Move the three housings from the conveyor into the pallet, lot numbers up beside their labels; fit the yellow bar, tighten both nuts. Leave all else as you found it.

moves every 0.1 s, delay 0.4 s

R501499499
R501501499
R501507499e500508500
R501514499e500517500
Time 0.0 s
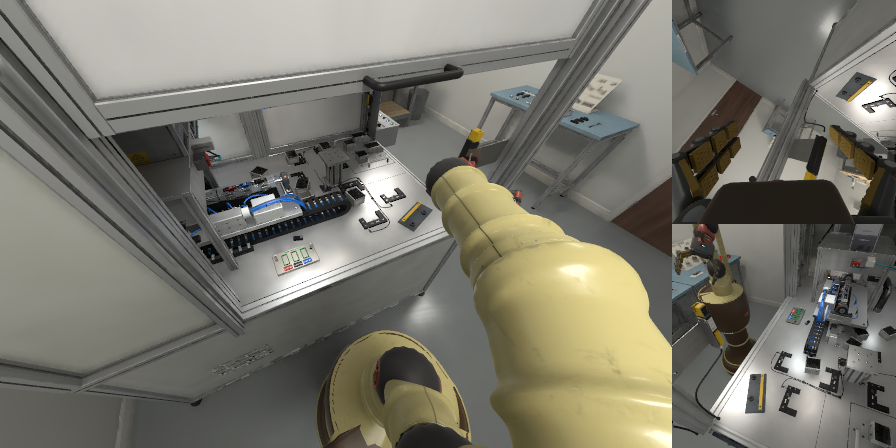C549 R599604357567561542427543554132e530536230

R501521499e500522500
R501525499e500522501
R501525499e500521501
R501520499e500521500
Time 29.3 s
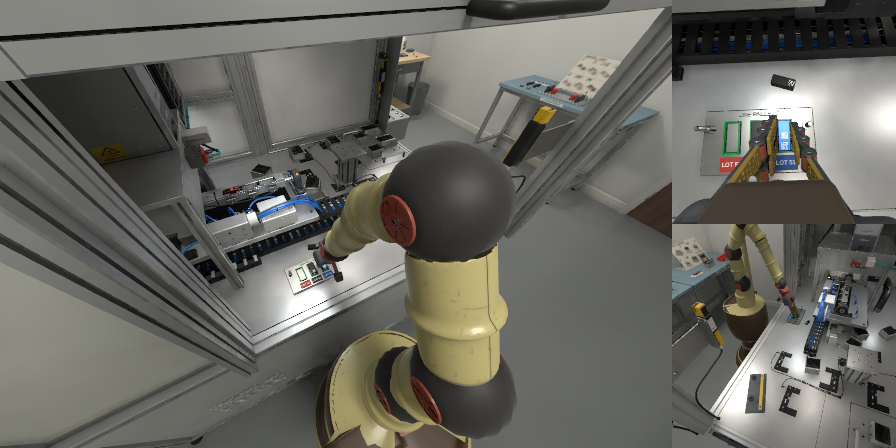C549 R488685364480589541590500544019e527536284

hold
hold
hold
hold
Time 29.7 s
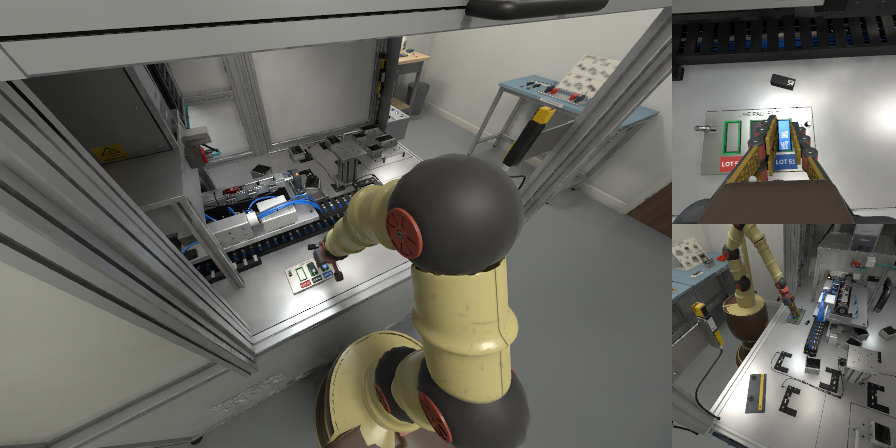C549 R488685364480589540590500544027e528538282

R501486500
R501472500501499500509
R501459501501495500500
R500453503500490500500
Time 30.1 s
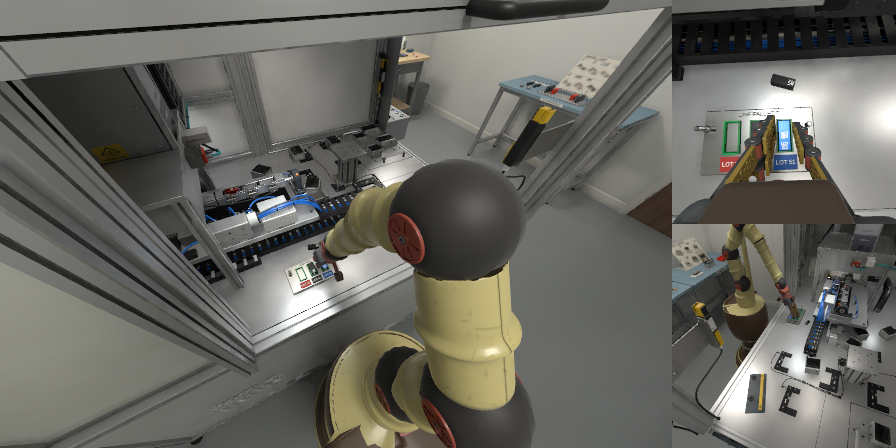C549 R488685364480589540590500544027e528538281

R498447505500486501500
R496446507501483502500
R495447508501481502500
R494448509501481501500
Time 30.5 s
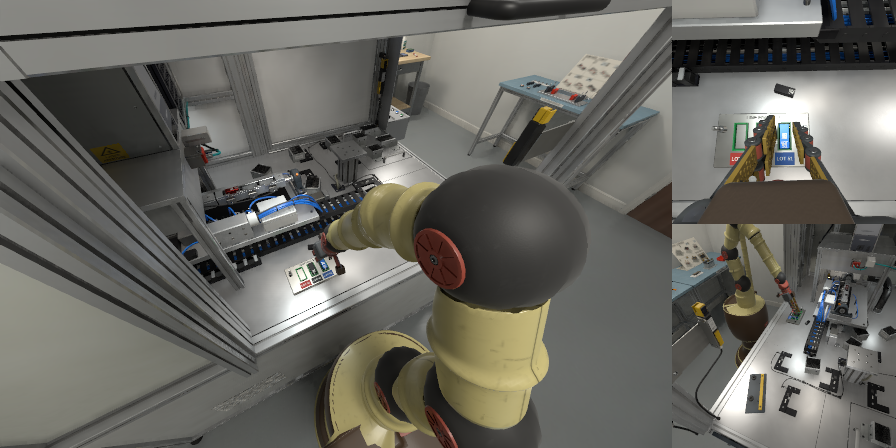C549 R487667365475589539585500553028e534534270

R489451510501481501500
R483455511501481501500
R476460513501481501500
R469465515500481501500
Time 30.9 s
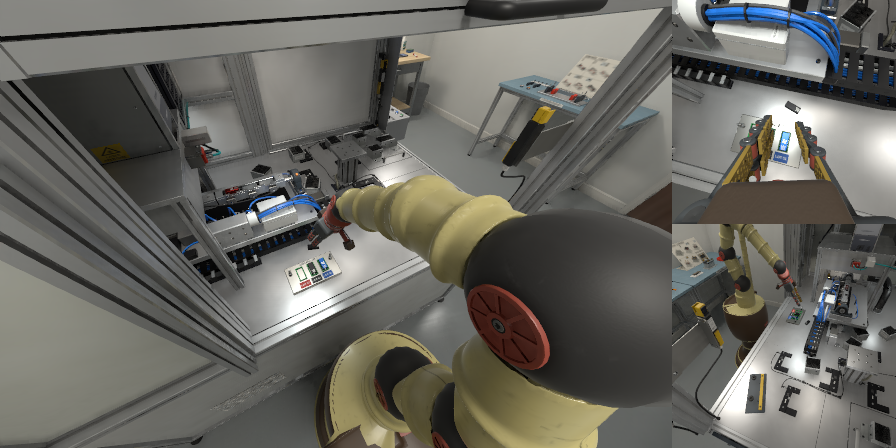C549 R485647368465588533570501572036e538533260

R462472516500481501500
R456478518500482501500
R452484519500483501500
R451487519501483501500
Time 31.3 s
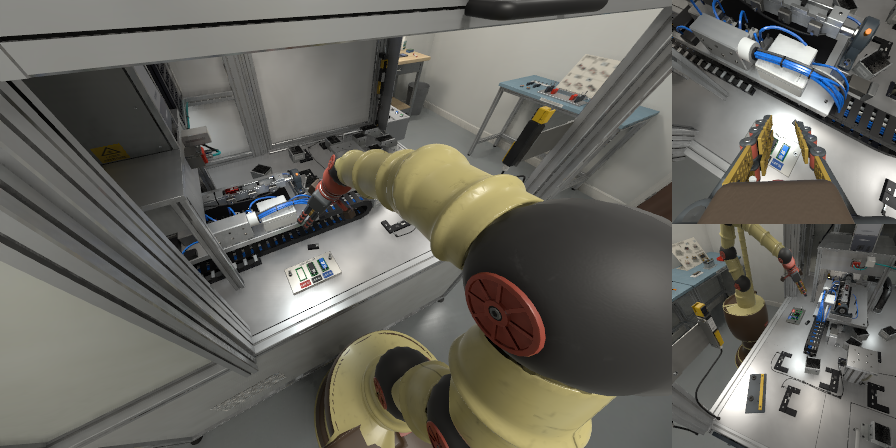C549 R475630373457587523547500588036e536532265

R451490520501483501500
R452490522500483501500
R455491524500483501500
R457493526500482501500
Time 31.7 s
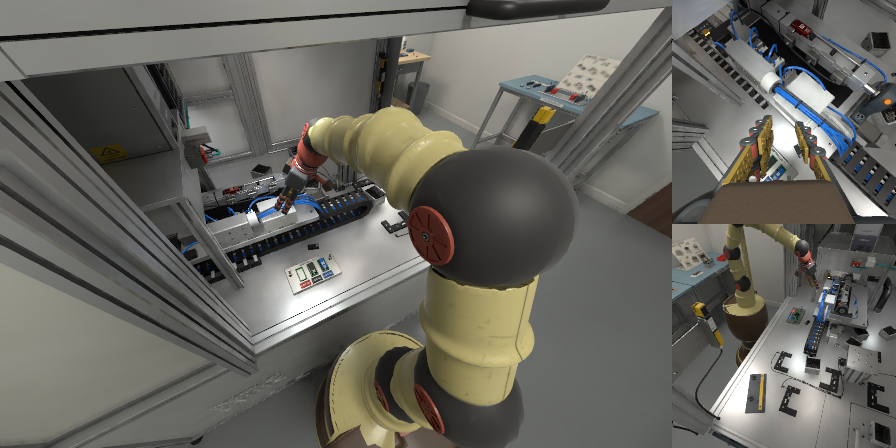C549 R452623382452587510519500598036e529533281

R460494528501482500500
R463495528501482500500
R467495527500482500500
R469495526500483500500
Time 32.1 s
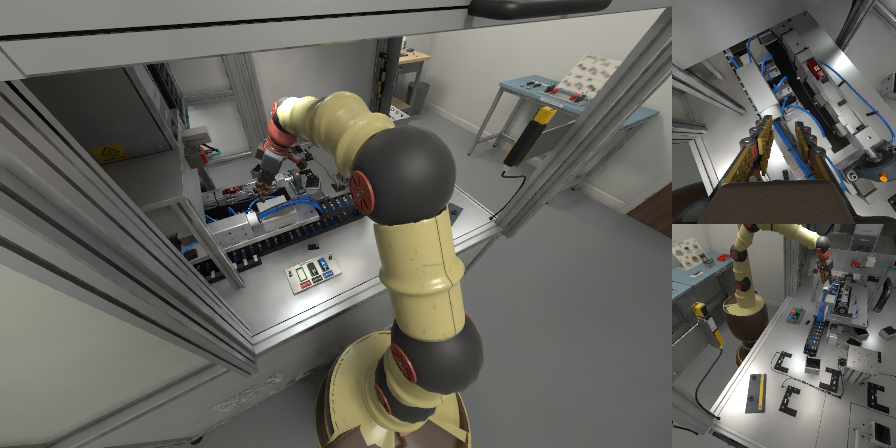C549 R434620391452588498496500600036e517540301

R470499523501485500500
R469505520501487500500
R472509514501489501500
R479514506500494501500
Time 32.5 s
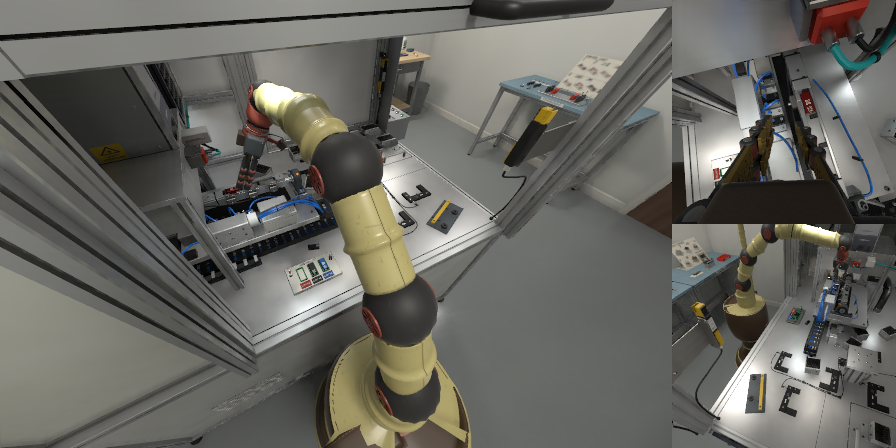C549 R417618404457589484467501594036e503554322

R487513499500498501500
R494508497
R499504497
hold
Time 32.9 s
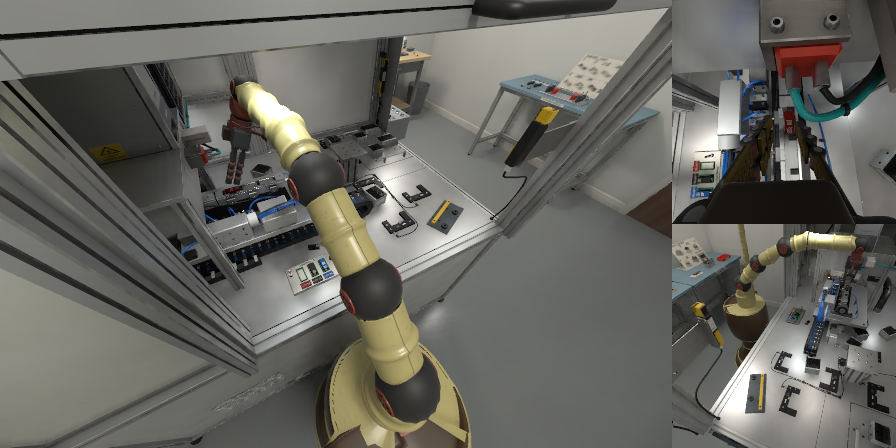C549 R407622409460589479455501589036e493570334

hold
R501499500
hold
hold
